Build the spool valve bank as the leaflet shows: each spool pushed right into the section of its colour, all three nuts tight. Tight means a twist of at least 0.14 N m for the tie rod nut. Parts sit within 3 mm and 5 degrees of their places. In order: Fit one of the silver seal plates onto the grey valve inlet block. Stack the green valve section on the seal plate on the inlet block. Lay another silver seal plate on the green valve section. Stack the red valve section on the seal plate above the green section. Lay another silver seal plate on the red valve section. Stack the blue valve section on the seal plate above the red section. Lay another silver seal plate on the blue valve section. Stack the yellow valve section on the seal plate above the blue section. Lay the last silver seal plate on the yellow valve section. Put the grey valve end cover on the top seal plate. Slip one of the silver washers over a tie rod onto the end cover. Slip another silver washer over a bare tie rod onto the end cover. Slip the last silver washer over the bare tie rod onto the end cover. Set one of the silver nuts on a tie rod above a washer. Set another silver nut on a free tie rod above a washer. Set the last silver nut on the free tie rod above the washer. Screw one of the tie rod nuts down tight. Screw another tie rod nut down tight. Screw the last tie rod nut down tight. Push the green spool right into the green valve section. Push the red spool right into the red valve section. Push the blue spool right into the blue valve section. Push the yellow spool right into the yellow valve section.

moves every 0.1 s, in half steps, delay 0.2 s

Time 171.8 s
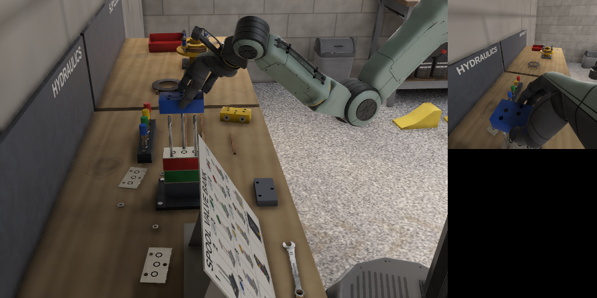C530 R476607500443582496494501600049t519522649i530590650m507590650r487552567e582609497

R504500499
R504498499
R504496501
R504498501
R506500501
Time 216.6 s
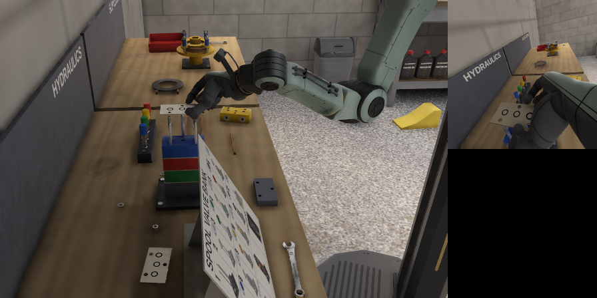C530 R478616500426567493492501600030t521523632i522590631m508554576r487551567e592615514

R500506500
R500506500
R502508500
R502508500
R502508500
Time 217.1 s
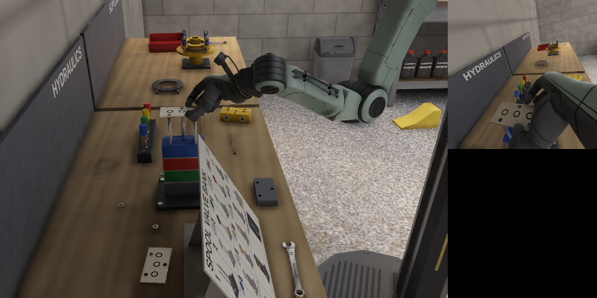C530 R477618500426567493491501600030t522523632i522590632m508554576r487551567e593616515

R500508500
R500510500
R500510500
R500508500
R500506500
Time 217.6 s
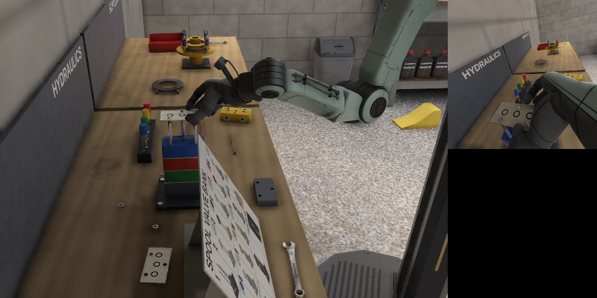C530 R477620500426567493491501600030t522523632i522590632m508554576r487551567e594616515

R502504500
R502504500
R500504500
R500504500
hold
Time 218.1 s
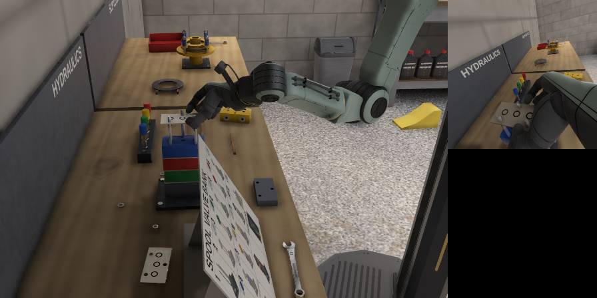C530 R477622500426567493491501600030t522523632i522590632m508554576r487551567e595616516

hold
hold
R500508502
R500518502
R502532500
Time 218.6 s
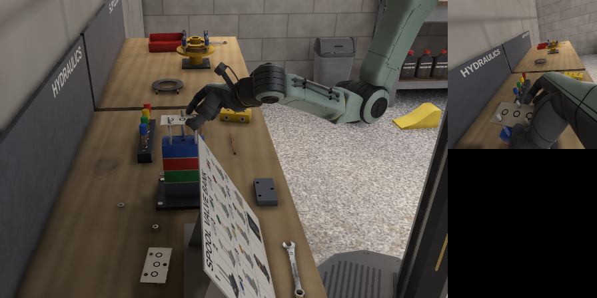C530 R477623500426567493491501600030t522523632i522590632m508554576r487551567e595616516

R502542500
R500544500
R500542500
R502530500
R502518500
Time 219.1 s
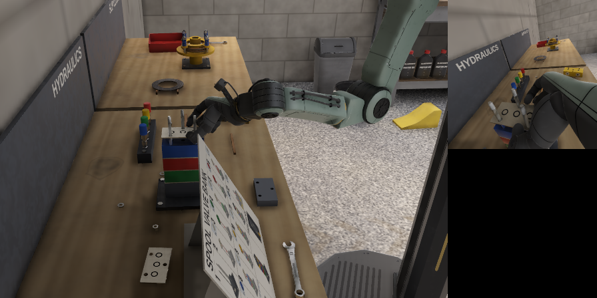C530 R477634500426567493491501600030t522523632i522590632m508554576r487551567e597617517

hold
hold
hold
hold
hold
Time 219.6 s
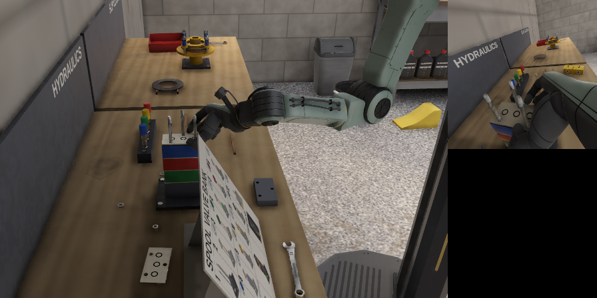C530 R478637500426567493491501600030t522523632i522590632m508554576r487551567e598618518

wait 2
Rt501513496i502488497
Rt501500500i500499500
Rt500499501i500501501
Rt498499502i499501502
Rt499498503i499502503m500500501r500500501
Rt497494508i498505508m500499506r500498506
R500500500t499495507i499505508m500500507
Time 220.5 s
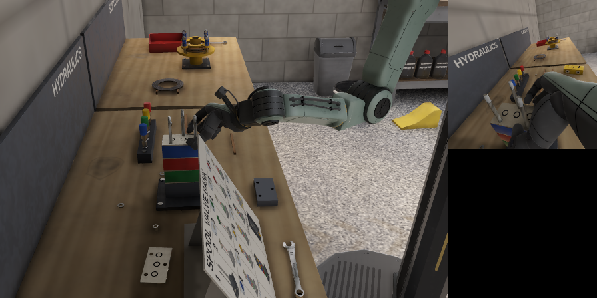C530 R478637500426567493491501600031t522522633i521591633m508554576r487551567e598618518

Rt497496504i499503505m500500507r500499506
Rt497499501m500500506r500499507
Rt499499500m500499505r500499506
R506494501t502499500m500499504
R516484502m500499503
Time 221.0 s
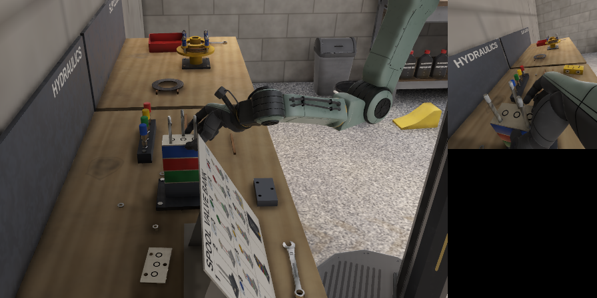C530 R478637500426567493491501600040t518516640i520596642m508554585r487549575e598618518

R530476503t501500500r500500501
R544470507500498498500
R547472511500496498500
R541482512502496500500
R527492509502496500500
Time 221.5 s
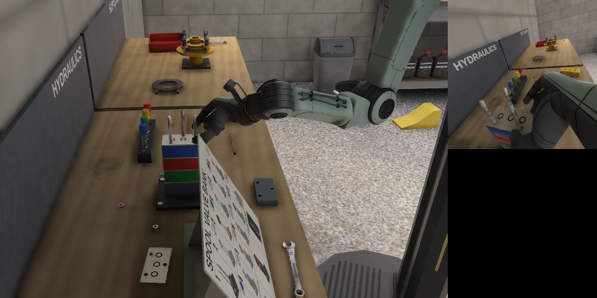C530 R482633501426567493491501600040t520516640i520596642m508552590r487548579e602619519

R512498505
hold
hold
hold
hold
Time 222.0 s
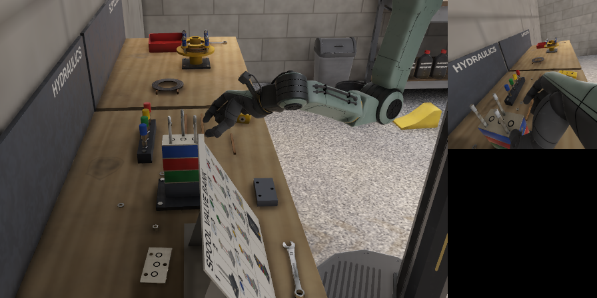C530 R490629503427568491488500599039t520516640i519596642m508552590r487548580e607621522

Rt500499501i500502502m500500501
Rt501493504i502509505m499501513
Rt501484508i504518508m498516539
Rt496478506i508519506m499551554
Rt500480503i507517502m501567543
Ri507509500m502549518
Rt502495499i504505499m502527502
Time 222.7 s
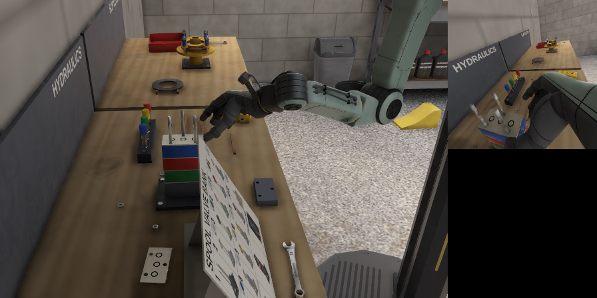C530 R490629503427568491488500599074t520499648i524615650m506570632r487548580e607621522

hold
Rm500506500
hold
hold
hold
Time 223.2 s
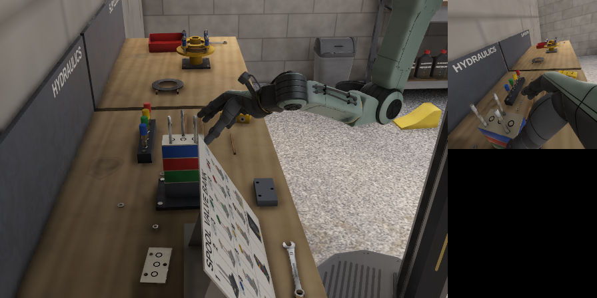C530 R490629503427568491488500599115t520488647i531623650m508625650r487548580e607621522

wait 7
R508504523500502496500t499507501i500499500m500498500
R517508550501506494500t499510501i500495500m500495500
R524514575501508492500t499512501i500493500m500491500
R528518594501508490500t500511500i501494498m500490500
R531522604501510490500t500511500m500489500
R533524608501510488500t500506500i500496499m500490500
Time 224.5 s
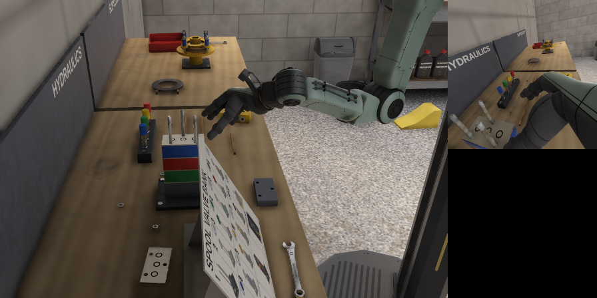C530 R492631511429570493491500600104t519496649i530616652m508622650r487548580e611622526

R530526610501510488500t500506500i500495500m500489500
R529528608501510490500i500494500m500495500
R529530608501508492500i500495500m500495500
R528530610501508490500i500495500
R528530610501510490500t500505500i500498500m500497500r500500499
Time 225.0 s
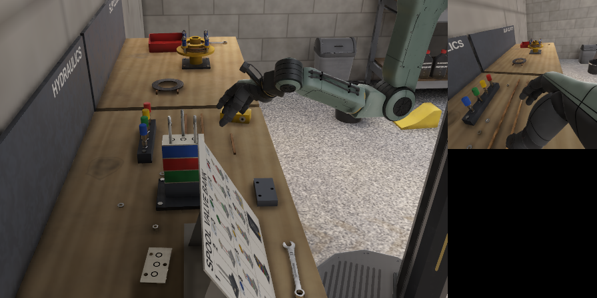C530 R502639543437578499500500600077t519509649i531606650m508604650r487548580e621623533

R526532609501510490500t500501500i500499500m500499500r500501500
R524534609501510490500t500499500i500499500r500500501
R524536609501510490500t500498500r500500501
R522536609501508490500
R522536611501508490500
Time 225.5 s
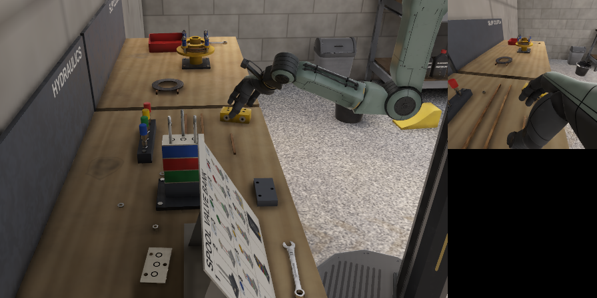C530 R510648574445583503507501600071t519512649i531602650m508601650r487549580e626623534

R520538611501510490500
R519538609501510490500
R517536600501510490500
R513534588501508492500
R507532565501506494500
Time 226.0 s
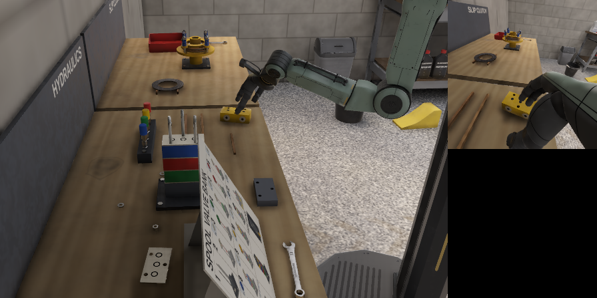C530 R516658601453588506514501599072t519511649i531602650m508601650r487548580e620623537

R501526542500504496500
R498514520
R498504504502502498500
hold
hold
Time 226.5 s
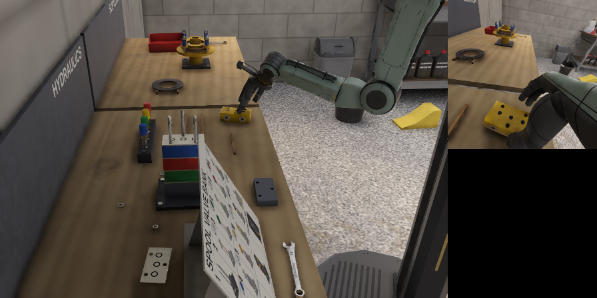C530 R518666620458590507519501598072t519511649i531602650m508601650r487548580e614622541

R492514503
R485528504
R483532504
R483530504
R486528502
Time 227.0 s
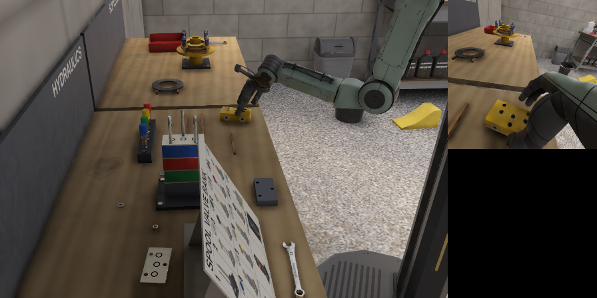C530 R516669621459591508519500598072t519511649i531602650m508601650r487548580e613622542

R490522501
R494512501
hold
hold
Rt500502500i500498500m500498500
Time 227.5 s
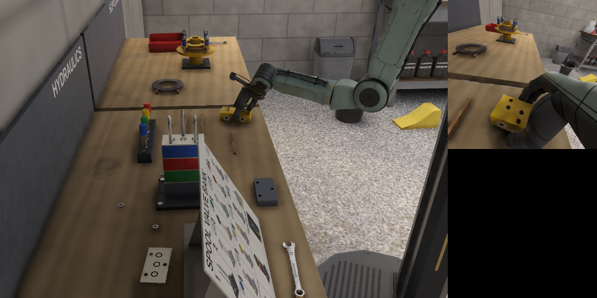C530 R513676621459591509519499598072t519511649i531602650m508601650r487548580e609621544

Rt500505500i500495500m500495500
Ri500495500m500495500
Rt500505500i500495500m500495500
Rt500504500i500495500m500495500
Rt500504500i500495500m500495500
Rt500504500i500495500m500495500
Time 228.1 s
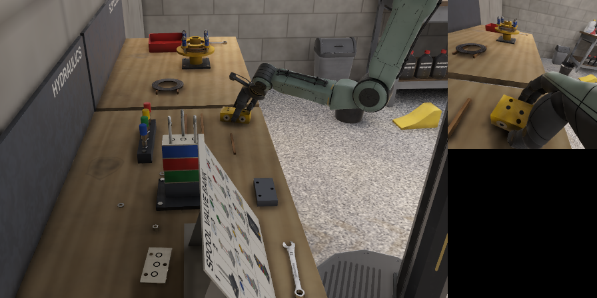C530 R513676621459591509519499598061t520516649i531596650m508596650r487548580e609621544

Rt500504500i500495500m500495500
Rt500505500i500497500m500497499r500500499
Rt501521496i499490498m500490497r500500497
Rt503535491i498483496m500483494r500500496
Rt504540489i498481496m499481494
R500502498t504541488i498479496m499479494r500500496
R500492498
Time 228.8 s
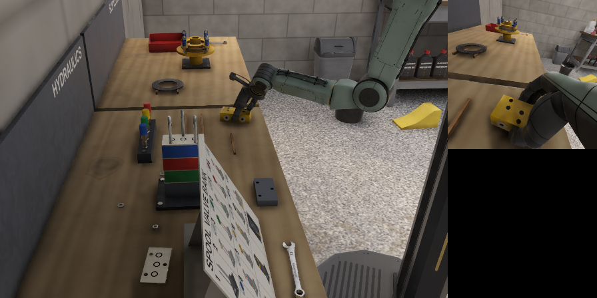C530 R513676621459591509519499598050t520521649i531590650m508590650r486549578e609621544

R502480500r500500497
R500458500r500501497
R500438502
R502428500r500501497
R504440498
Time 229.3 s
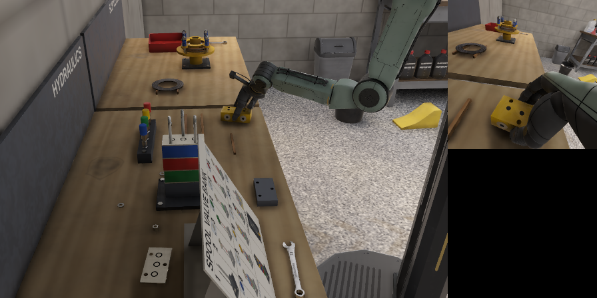C530 R513675621460591508519500598050t518521649i530590650m508590650r486549573e610622543

R502464500r500501497
hold
hold
Rr500501499
hold
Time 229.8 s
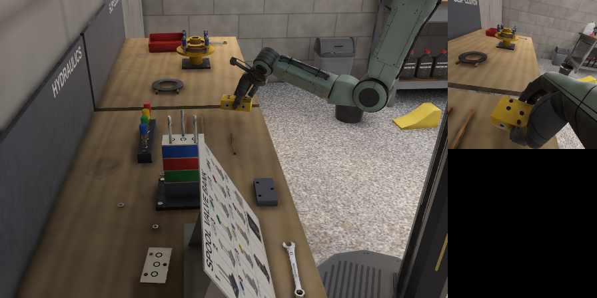C530 R513663621459591508519500598050t518521649i530590650m508590650r486551569e610621544

B500500496
B500500490
B500500482
B500500474
R504492500 B500500467
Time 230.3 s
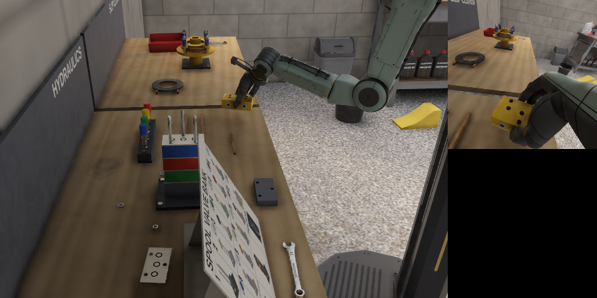C530 R514663623459591509521500598050t518521649i530590650m508590650r486552568e610621544

Rt507541488 B500500462
R504492500 B500500456
B500500451
B500500446
B500500442
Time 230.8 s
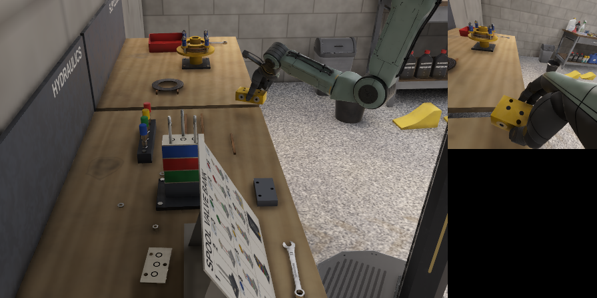C530 R530663642461591515535500594050t519521649i530590650m508590650r486552568e612621549

B500500439
R504492499 B500500436
B500500434
R503490497 B500500434
B500500434
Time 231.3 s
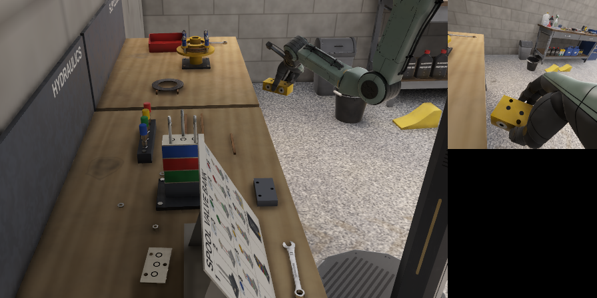C530 R560663665465591524556500583050t519521649i530590650m508590650r486552568e618621555

B500500435
B500500436
B500500439
B500500442
B500500446
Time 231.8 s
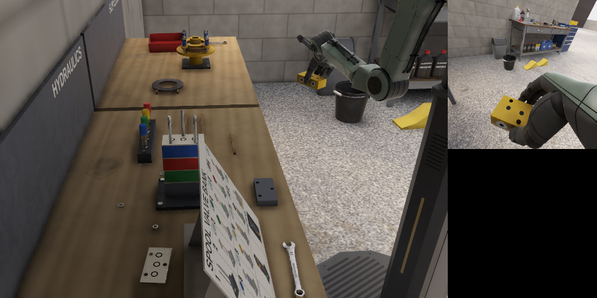C530 R598663682472591532575500566050t519521649i530590650m508590650r486552568e626621561

B500500450
B500500455
B500500461
B500500467
R497492497 B500500474
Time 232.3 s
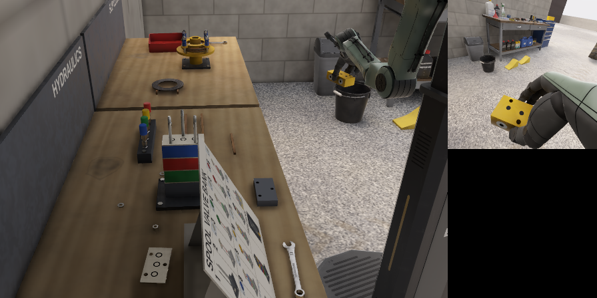C530 R629663688479591536586500550050t519521649i530590650m508590650r486552568e633621564

B500500481
B500500489
hold
B505500500
B515500500
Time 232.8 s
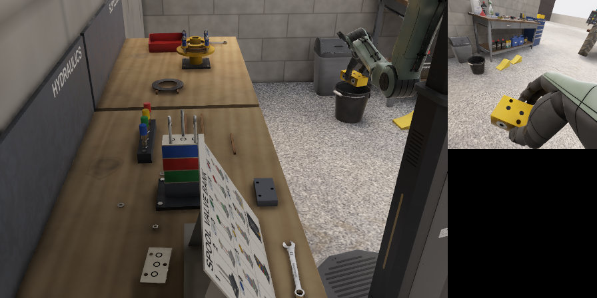C530 R641663689482591538590500544050t519521649i530590650m508590650r486552568e636621565

B525500500
B534500501
B542500501
B549500501
B554500501
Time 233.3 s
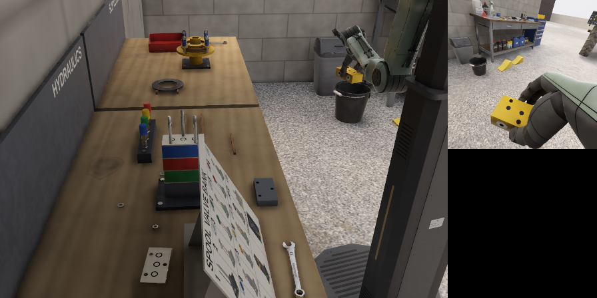C530 R637663701482591538590500544050t519521649i530590650m508590650r486552568e633621575

B557500501
R499492499 B558500500
B557500500
B554500501
B549500501
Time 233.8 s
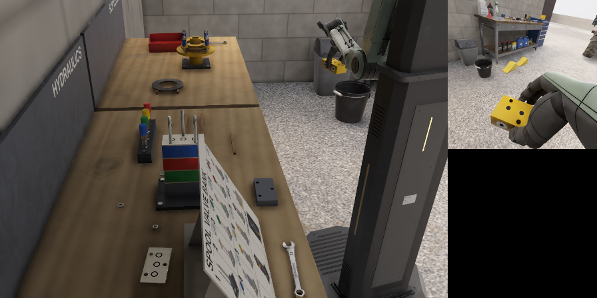C530 R627663730482591538590500544050t519521649i530590650m508590650r486552568e624621603

B544500500
B537500500
B527500500
B517500500
B507500500
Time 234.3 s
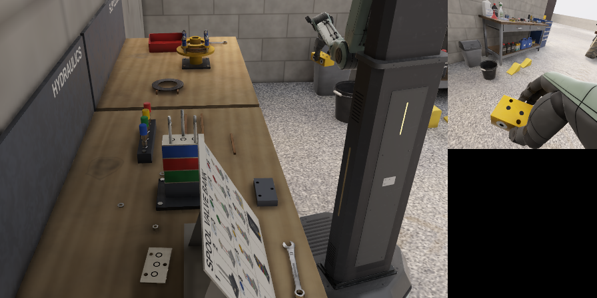C530 R619663754482591538590500544050t519521649i530590650m508590650r486552568e616621628

B501500503
B499500507
B500500513
B500500518
B500500524
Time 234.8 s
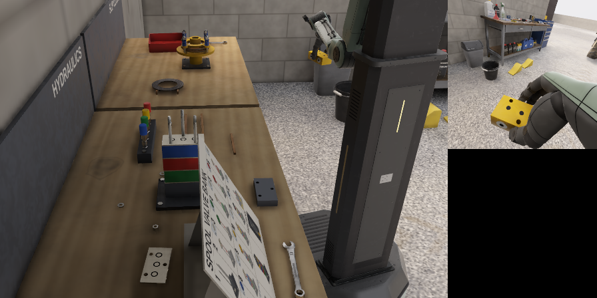C530 R616663756481591538589500545050t519521649i530590650m508590650r486552568e614621632

B500500529
R499490496 B500500534
B500500538
B500500542
Rt504541487 B500500547
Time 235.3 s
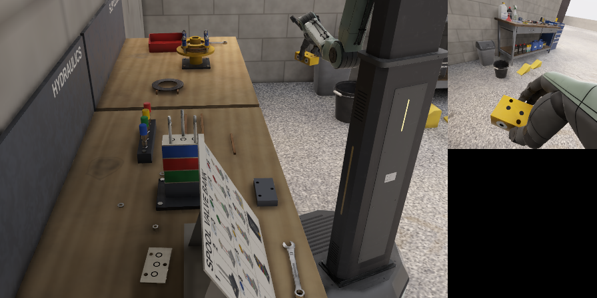C530 R598663754477591535584500555050t519521649i530590650m508590650r486552568e611621631

B500500551
B500500554
R500490496 B500500557
B500500560
B500500563
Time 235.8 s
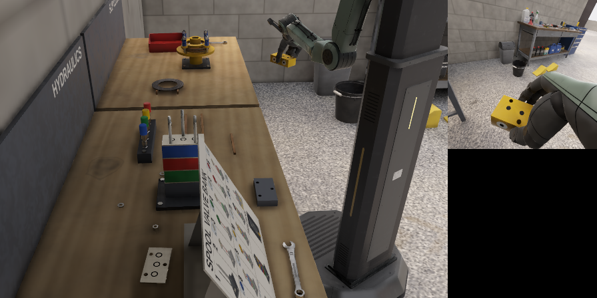C530 R568663747471591530572500570049t519521649i530590650m508590650r486552568e604621628

B500500565
B500500566
B500500567
B500500568
B500500569
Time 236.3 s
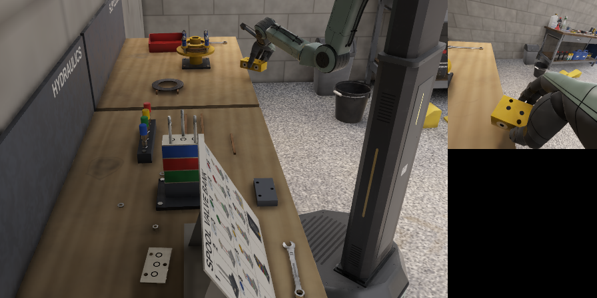C530 R532663728464591522552500585049t518521649i530590650m508590650r486552568e596621623

B500500569
B500500568
B500500568
B500500566
B500500564
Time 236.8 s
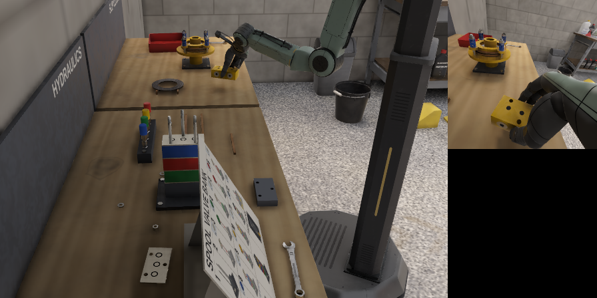C530 R503663703460591513530500595049t518521649i530590650m508590650r486552568e590621615

Rt506541488 B500500562
B500500560
B500500556
B500500553
B500500550
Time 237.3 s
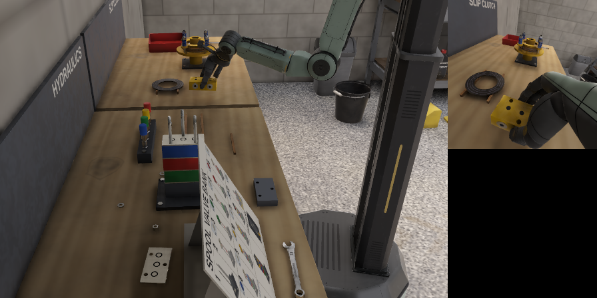C530 R479663667458591502504500600049t519521649i530590650m508590650r486552568e586621606

B500500546
B500500541
R504492502 B500500537
B500500532
B500500527
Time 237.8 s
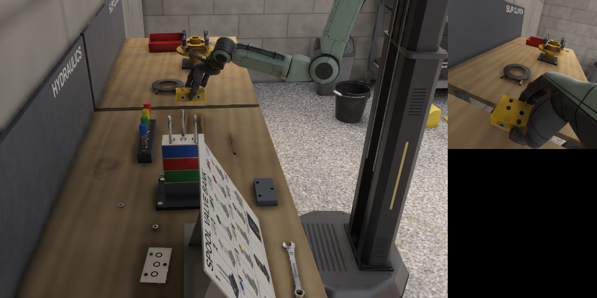C530 R468663640458591495486500599049t519521649i530590650m508590650r486552568e585621599

R504490502 B500500522
B500500517
R503490502 B500500511
B500500505
hold
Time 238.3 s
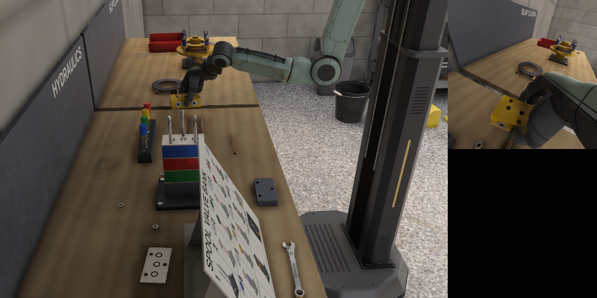C530 R465663626459591491477500597049t519521649i530590650m508590650r486552568e585621595

hold
R506484490500488500500
R507476476500472500500
R508462458500458500500
R509452442500448500500
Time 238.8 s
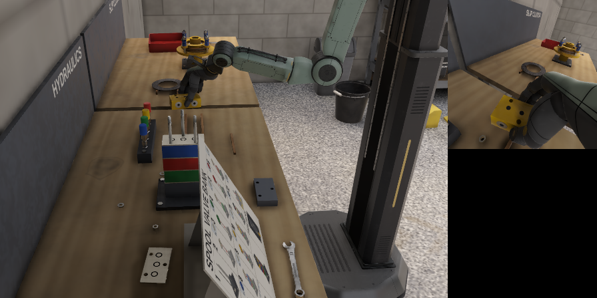C530 R465663625460591489473500596049t519521649i530590650m508590650r486552568e586622595

R511444427500440500500
R509440417499438502500
R509438410499438502500
R508436407498438499500
R506434404498436499500
